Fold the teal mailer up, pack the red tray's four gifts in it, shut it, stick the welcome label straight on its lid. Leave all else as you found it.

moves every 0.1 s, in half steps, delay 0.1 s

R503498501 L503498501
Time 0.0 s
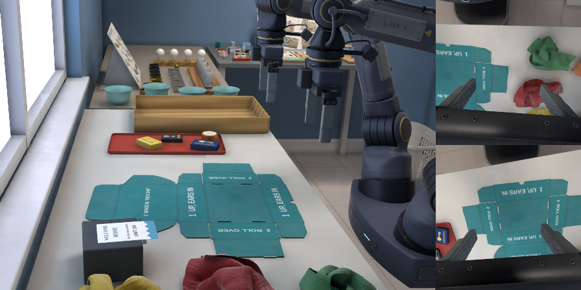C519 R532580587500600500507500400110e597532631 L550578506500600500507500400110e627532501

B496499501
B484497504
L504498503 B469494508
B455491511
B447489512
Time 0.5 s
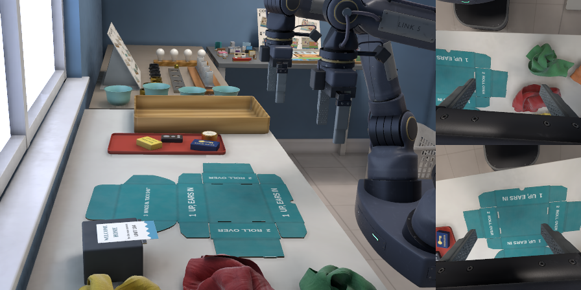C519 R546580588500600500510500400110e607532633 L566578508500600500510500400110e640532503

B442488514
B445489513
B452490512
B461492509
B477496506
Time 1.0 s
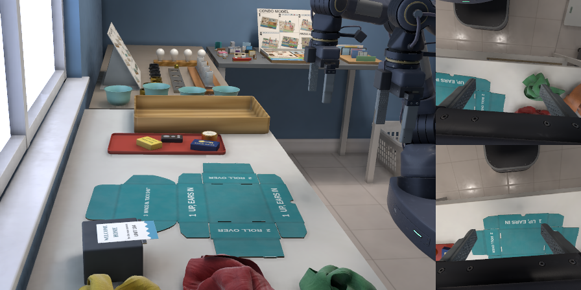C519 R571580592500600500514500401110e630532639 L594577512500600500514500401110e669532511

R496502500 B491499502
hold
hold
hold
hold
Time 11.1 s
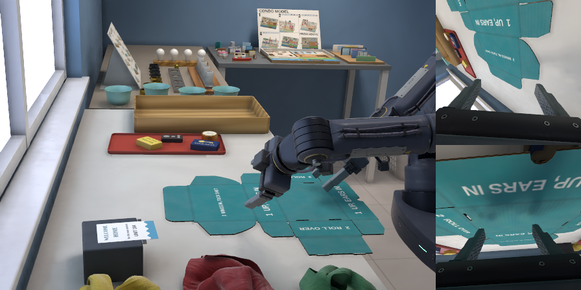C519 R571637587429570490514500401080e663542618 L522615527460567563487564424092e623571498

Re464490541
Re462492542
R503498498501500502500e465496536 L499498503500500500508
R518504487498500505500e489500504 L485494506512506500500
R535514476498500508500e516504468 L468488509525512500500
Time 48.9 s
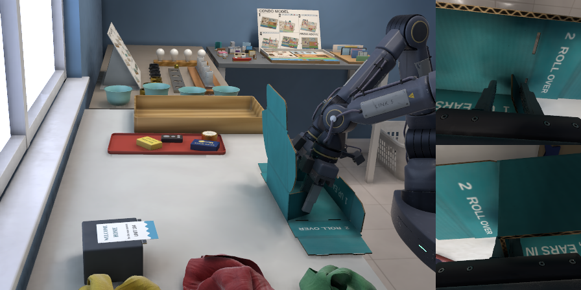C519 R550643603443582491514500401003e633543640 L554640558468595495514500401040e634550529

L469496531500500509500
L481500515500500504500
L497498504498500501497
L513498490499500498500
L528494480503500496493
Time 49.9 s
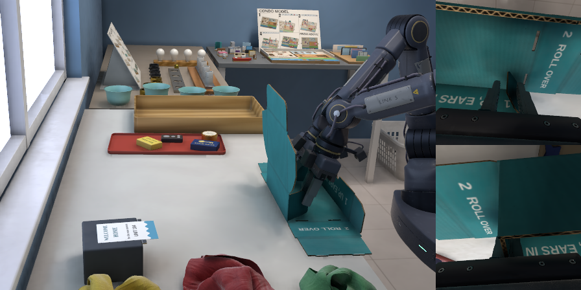C519 R550643603443582492514500401003e633543640 L557636552469595495514500401021e640548523

L537432472502500495490
L555440476501500493500
L574458468500500488495
L590480456501500486500
L599494456501500486500
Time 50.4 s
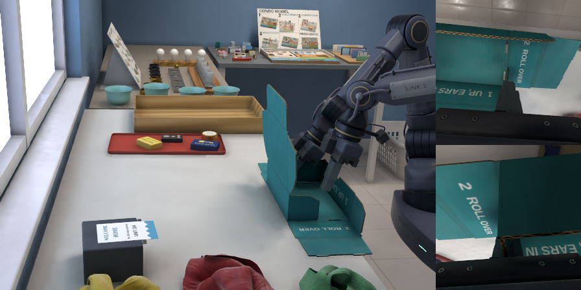C519 R550643603443582491515500401003e633543640 L571623543476597497514500401000e657544516

L607504470501500490500
L603512490501500493500
L573532507
L537552513
L508558509
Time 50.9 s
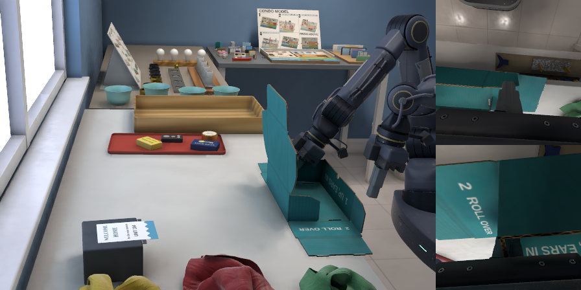C519 R550643603443582491515500401003e633543640 L594629539483598498514500401000e671543513

L482550501
L454530492
L432510485
L423498502
L421496524
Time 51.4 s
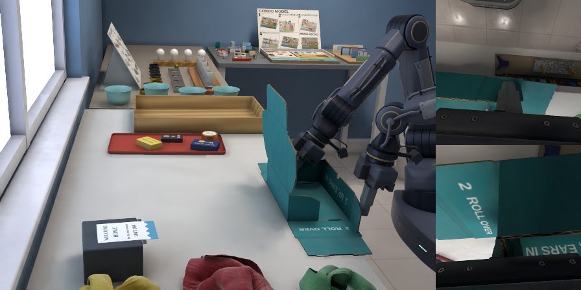C519 R550643603443582492513500401003e633543640 L584636538483599498514500401000e657544515

L434498551
L455500567
L485502580
L509498582
L526498566
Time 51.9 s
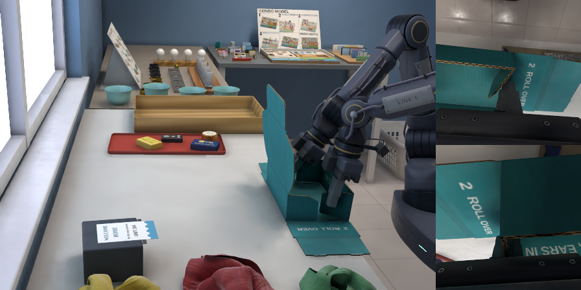C519 R550643603443582491515500401003e633543640 L572636555483599497514500401000e645546522

L526500543
L516500521
L506498506
L493498488
L484498472
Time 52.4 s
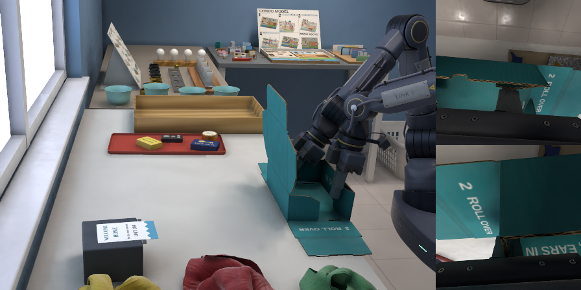C519 R550643603443582491515500401003e633543640 L576636561483598497514500401000e646545524

L479500454
L479500443
L493500435
L511502430499500503500
L531506432498500508500
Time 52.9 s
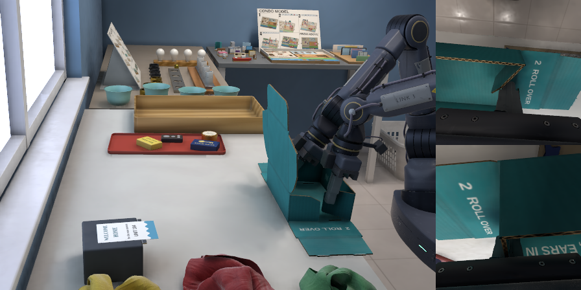C519 R550643603443582491515500401003e633543640 L572635546482598498514501401000e648546519

L541508431495500516500
L548508427494500526500
L553504422495500535500
L559510430494500538500
L564518439494500538500
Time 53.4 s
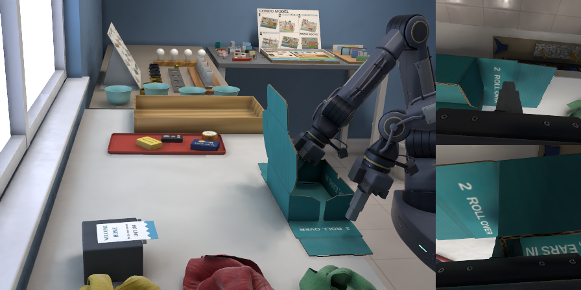C519 R550643603443582491515500401003e633543640 L584638527458591494514500401000e673543512

L550528454495500532500
L532534463496500525500
L514534476496500518500
L502534483498500513500
L495526491499500507500
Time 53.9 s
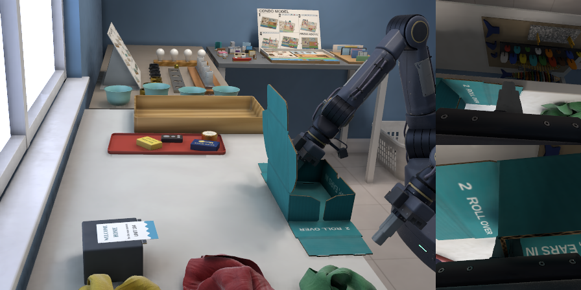C519 R550643603443582491515500401003e633543640 L592645518441580492514500401000e680544512

L496512497
hold
L500498500
hold
L496504500
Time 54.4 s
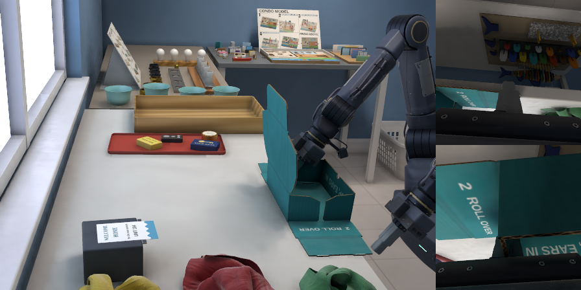C519 R550643603443582491515500401003e633543640 L591648517439579492514500401000e678544511

L486516499
L478524498500502500500
L476526498
L482508496
L492480493498500501500
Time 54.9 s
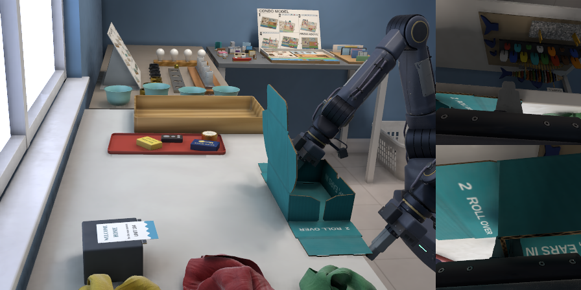C519 R550643603443582491515500401003e633543640 L586653517439579492513500401000e668544511

L498456497
L500446500
L500442504
L499438510
L496432518
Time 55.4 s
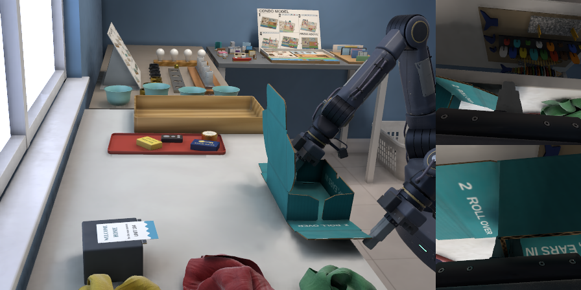C519 R550643603443582491514499401003e633543640 L586641517439579492513500401000e681544511

L492428527503500501500
L489432538505500502500
L486438545507500501510
L481442552507500501509
L477450557509500500529
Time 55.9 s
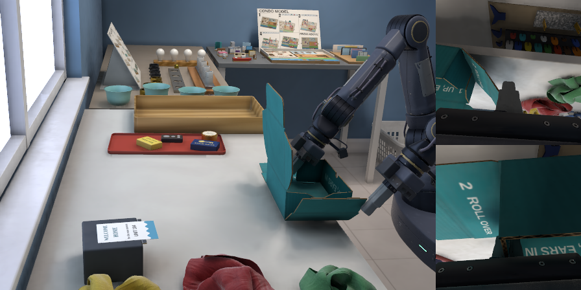C519 R550643603443582492512499401003e633543640 L583623526439579495513504401007e688545510

L472460564509500500500
L465470564509500500540
L455480558511500499540
L444488548511500499540
L438502537506500499540
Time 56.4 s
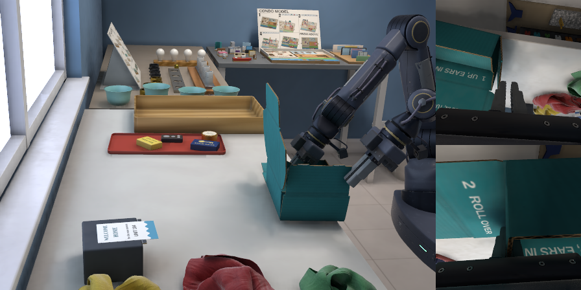C519 R549643604443582494510500401004e633543639 L573616541440580502513512402007e677543512

L439516530503500501540
L445530533499500498540
L454540528493500495540
L466548526485500494528
L472554520480500493509
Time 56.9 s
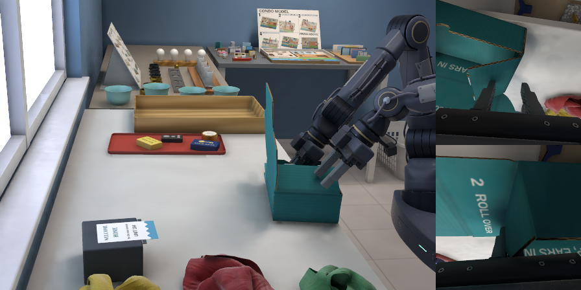C519 R549643603443582493512500401004e633543639 L560623548443582498513507401052e658543518

L477554513474500491500
L480552505471500489487
L483548498471498489500
L485544497476498490500
L486540499482500492500
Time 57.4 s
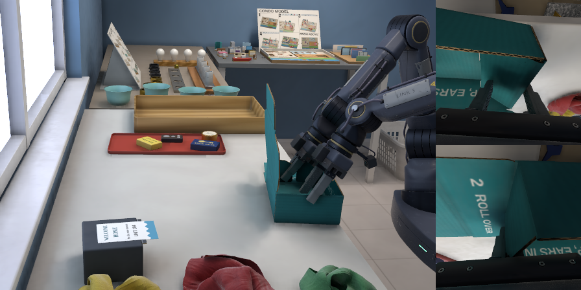C519 R549643603443582493513500401003e633543639 L556634549450584479514483402052e643546528

L488536500489500492485
L493530499
L497532504502502499490
L499528503503502501490
L501528502502500499490
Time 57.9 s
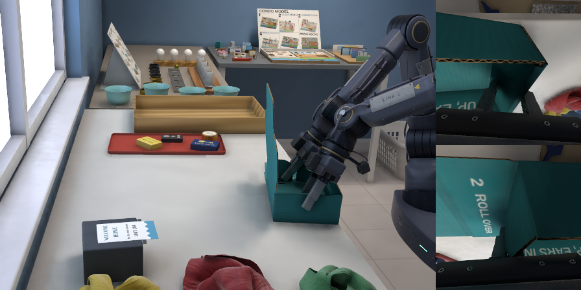C519 R550643604443582494512501401004e633543639 L554637546452583472513475404037e640547530

L502528499502498499490
L502530495502498499490
L502530495501498497490
L502532492499498498490
L502532492496498497490
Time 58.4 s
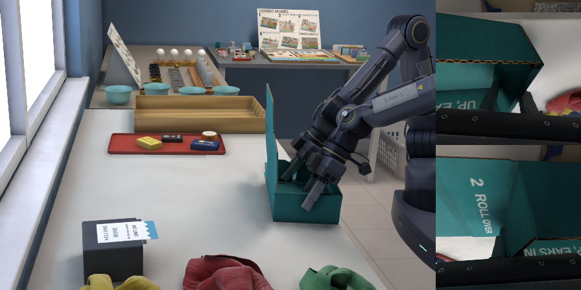C519 R550643604443582494512501401004e633543639 L554637545452584474512477403030e641547528

L502532495501496497490
L501534497511496499500
L501536502519498501490
L502534503520498507500
L500534504520498512490
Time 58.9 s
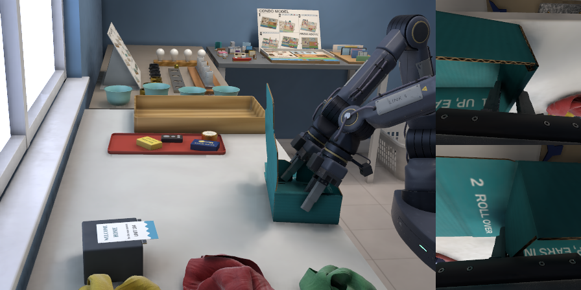C519 R550643604443582493512501401004e633543639 L554637545450585483511487401021e643546524

L498530505518496515490
L498530505512496514500
L499534507505496509493
L499528507
L501534506
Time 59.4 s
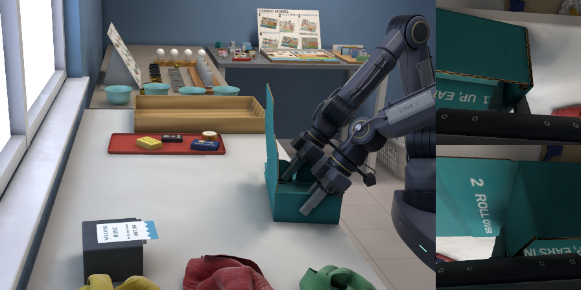C519 R550643604443582493512501401004e633543639 L554639545442581495510501401013e646546522

L501538506
L501540506
L501540506495492498504
L501536506495490498500
hold
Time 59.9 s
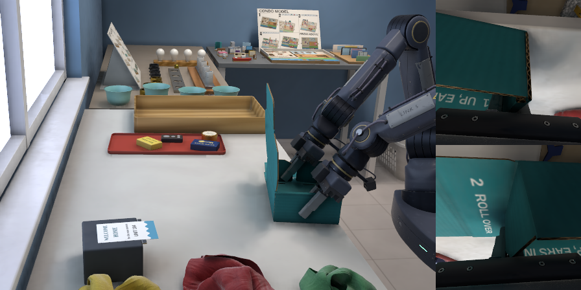C519 R550643604443582493512501401004e633543639 L554641545441581497510503401013e645546522

L501528506
hold
L501526506
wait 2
R502502495497496504519 L501520506491494500490
L501514506
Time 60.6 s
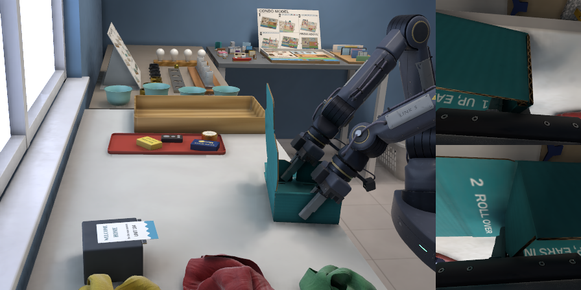C519 R550643604443582493512501401004e633543639 L554642545442581496510503401013e644546522

R502498495 L501512506
R504494495 L501510506
R508486502 L509510504494492501494
R516472505 L516508500493492504495
R532452505 L523508501496494505495
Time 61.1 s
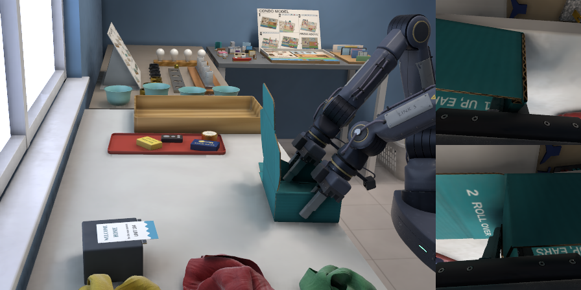C519 R551641604442581492514500401023e636543642 L555642547443582495511501401009e645546523

R547438506501500502495 L525508500497496504495
R551430505 L518508499
R551434508500500500486
R546456520
R542478538500500500478
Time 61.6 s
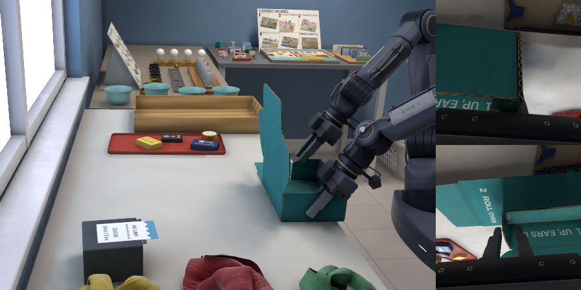C519 R562625606441581492514500401019e649541658 L558642547443582493513500401009e647545524

R543504561
R544522578
R542536587
R537544587
R531552584499500503500
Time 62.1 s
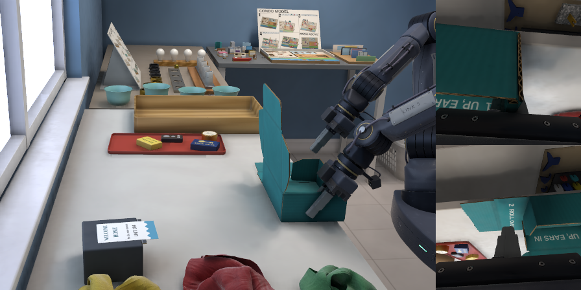C519 R574630626441581492514500401000e662546674 L558642547443582493513500401009e647545524

R524558579498502505500
R508562560500502504500
R496562541
R489552522501500502500
R489536509
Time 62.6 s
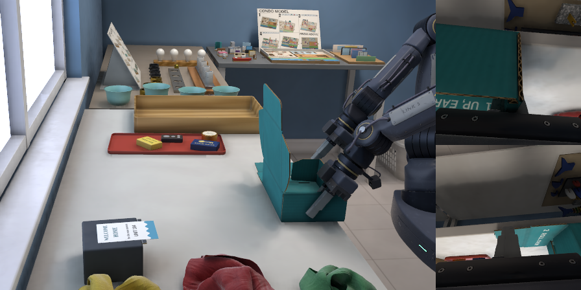C519 R575646640439579492513500401000e660545671 L558642547443582493513500401009e647545524

R494518501
hold
R500498500500500500500
hold
hold
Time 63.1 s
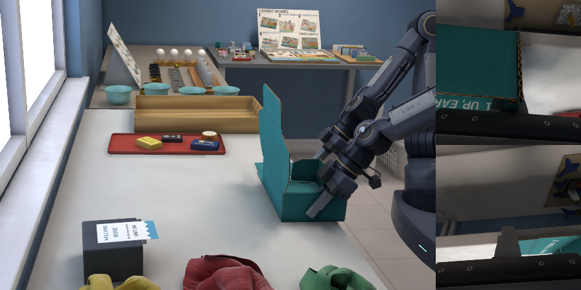C519 R574648640439579491513500401000e657544668 L558642547443582493513500401009e647545524

R488508500
R477516499
R470516501500502500500
R474506503
R485490502500502500500e497496483
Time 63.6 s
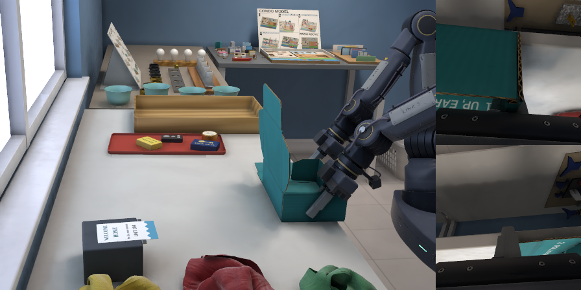C519 R569651640439579492513500401000e649543663 L558642547443582493513500401009e647545524

R491472500e522496494
R495462498
R496460500 L503508498500500504500
R497448495
R498432485
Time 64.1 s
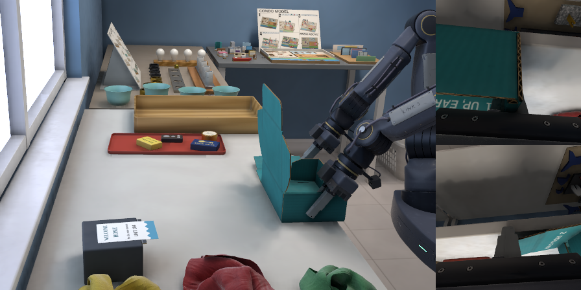C519 R567643641439579492512500401000e656544668 L558642547443582492514500401009e647545524

R500426475
R498428464497500499510
R497430454493500499508
R495438446491498500521
R492446438491500500500
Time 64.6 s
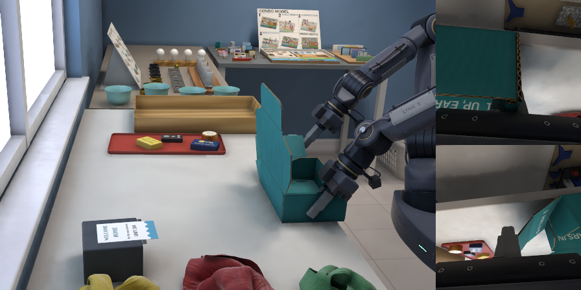C519 R566626632439579490512497401000e662547676 L558642546443582492515501401009e647545524

R488456431492500498540
R481466426491500496540
R472474426491500496540
R457488437492500498538
R446502445494500497529
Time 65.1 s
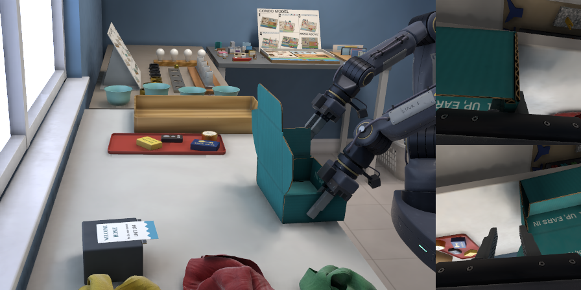C519 R562616615442580484512490401050e655543666 L558642546444582489518500402010e646545525

R446518445
R453530458502500499492e454490418
R467542466511500499500
R475550468518500499483
R479554475525502500500
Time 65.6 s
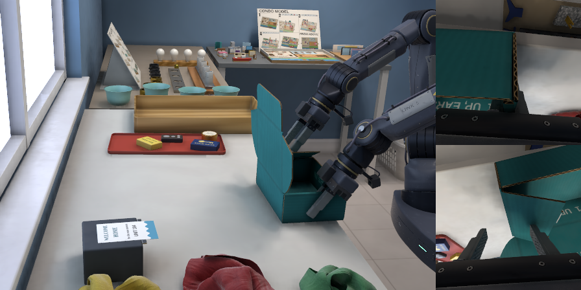C519 R550624603444582487513493401073e643541645 L558642547443582491515499401009e646545525

R481556483531502498477
R482552492532502496500
R481548499531502494500
R484538504525502495500
R488530507521500497487
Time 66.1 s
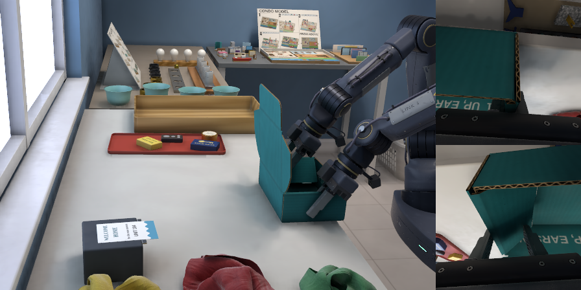C519 R545636601447584508512517402050e635544625 L558642547443582492514500401009e647545524

R493520508513500499500
R497518504504500500490
R499516507
R498518508502502499490
R499520510502502499490
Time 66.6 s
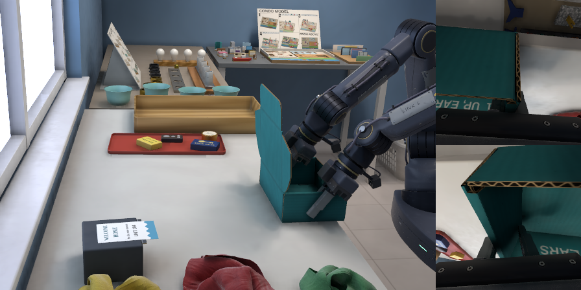C519 R544638603447584513513523404030e633545623 L559642547443582492515500401009e646545524

R497522511502502499490
R498522513502502499490
R498524513503502501490
R499524510503502501490
R498524508502502499500
